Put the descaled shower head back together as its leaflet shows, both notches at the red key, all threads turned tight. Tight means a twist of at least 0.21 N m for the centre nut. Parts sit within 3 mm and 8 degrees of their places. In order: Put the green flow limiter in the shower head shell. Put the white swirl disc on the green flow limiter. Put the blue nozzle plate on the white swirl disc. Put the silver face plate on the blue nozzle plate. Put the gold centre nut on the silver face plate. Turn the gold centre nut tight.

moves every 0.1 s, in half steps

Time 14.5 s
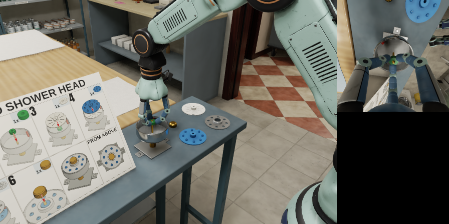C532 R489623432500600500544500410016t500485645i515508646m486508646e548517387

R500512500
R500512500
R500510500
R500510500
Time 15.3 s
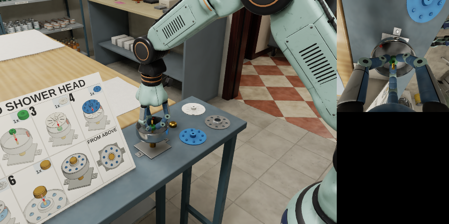C532 R489627432500600500545500410016t500485646i514508646m486508646e546518388

R501510502i487494493m513494493
R500510500
R500510500
R500510500
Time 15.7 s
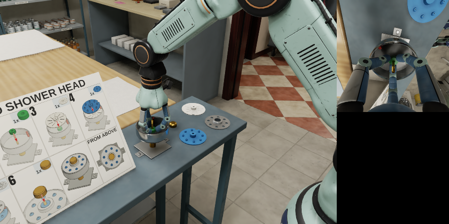C532 R489630432500600500544500410016t500485645i514509646m486508646e546519388

R500510500
R500508500
hold
hold
Rt500504498i493496497m507497497
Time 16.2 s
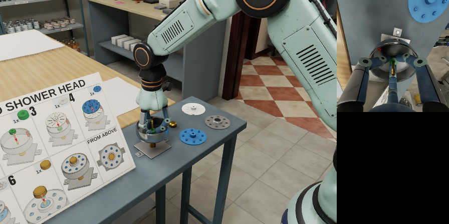C532 R489631432500600500545500410016t500485645i514509646m486508646e545520389

R501500502t500501500i499500500m501500500
R501498502t500498500i502501500m498501500
R500498500t500498500i502501500
R500498500
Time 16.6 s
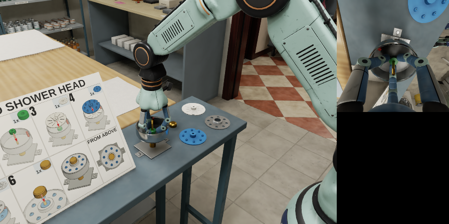C532 R489631432500600500544500410020t500483646i516510646m484509646e545520389

hold
Ri499500500
hold
hold
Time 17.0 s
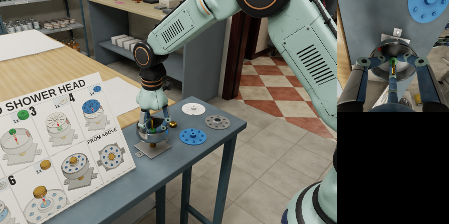C532 R489631432500600500545500410021t500483646i516510646m484509646e545520388

R500476500
R500450500500504500500
R504432505500520500500
R509432512499540498500t500494500i504502500m496503500
